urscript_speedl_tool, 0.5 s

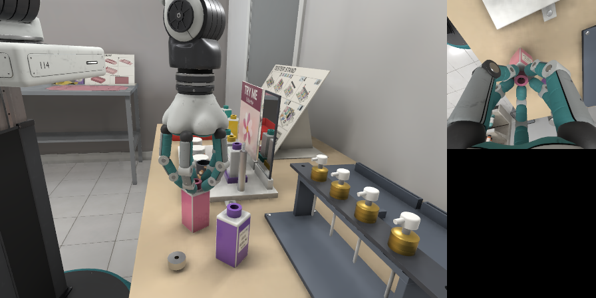R -41 206 422, 0 100 -1, 42 -1 -91, 25, tips 0 -20 147, 20 -6 147, 12 17 147, -12 17 147, -20 -6 147. Base. Camera 299, 1 33 94, 100 -3 0

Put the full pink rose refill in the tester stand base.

speedl(in_tool([0.000, 0.000, 0.000, 0.00, 0.00, 0.00]), a=5)
rq_move(227)
set_thumb([0.000, 0.005, -0.003])
set_index([-0.012, 0.003, -0.003])
set_middle([-0.006, -0.008, -0.003])
set_ring([0.006, -0.007, -0.005])
set_little([0.011, 0.003, -0.003])
set_base([0.000, 0.000, 0.000])
